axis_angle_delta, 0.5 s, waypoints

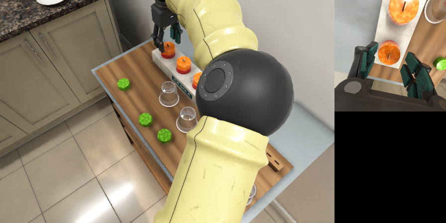R 910 65 1011, 0 -1 -100, -87 50 0, 61. Camera 360 -203 1566, 44 23 -87, 41 -91 -3

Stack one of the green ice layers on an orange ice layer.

position: -8.9 5.7 1.1
